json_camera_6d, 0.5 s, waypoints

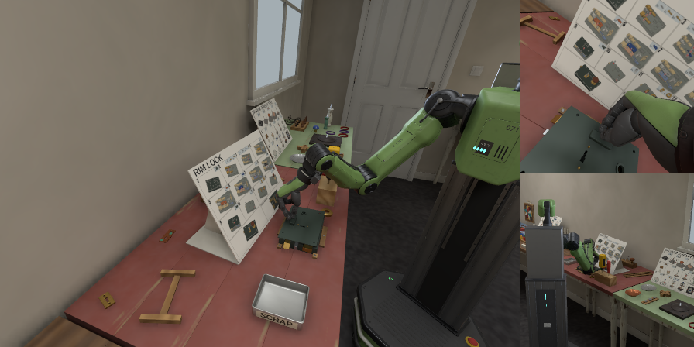R 103 139 820, 14 93 34, -93 0 38, 0, tips 15 43 124, 23 52 125, 6 51 125, -10 41 62. Base. Camera 550, 3 -89 -45
{"arm": {"position": [0.103, 0.139, 0.820], "rotation": [-0.349, 0.367, -0.862, -0.926, 0.005, 0.377], "gripper": 0.000, "thumb": [0.015, 0.043, 0.124], "index": [0.023, 0.052, 0.125], "middle": [0.006, 0.051, 0.125], "ring": [-0.010, 0.041, 0.062]}, "base": [0.000, 0.000, 0.000]}

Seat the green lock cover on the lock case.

{"arm": {"position": [0.105, 0.144, 0.822], "rotation": [-0.350, 0.373, -0.859, -0.925, 0.009, 0.380], "gripper": 0.052, "thumb": [0.015, 0.011, 0.124], "index": [0.023, 0.078, 0.125], "middle": [0.006, 0.078, 0.125], "ring": [-0.010, 0.040, 0.066]}, "base": [0.000, 0.000, 0.000]}
